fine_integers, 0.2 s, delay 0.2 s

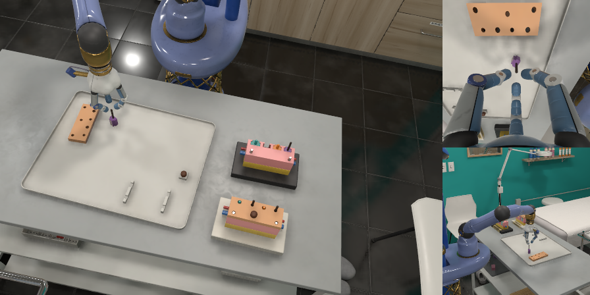R 492 -119 901, -1 1 -100, -90 44 1, 21, tips 0 -19 146, 16 9 146, -16 9 146. Base. Camera 1162 271 1805, -56 -3 -83, -20 98 9
49155,-11929,90091,16548,-26688,-223,2078,0,-1852,14625,1598,911,14598,-1586,905,14639,0,0,0

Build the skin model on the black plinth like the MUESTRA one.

49069,-11856,87477,16547,-26694,-217,959,0,-1488,14518,1212,679,14448,-1096,607,14452,-2,-3,0
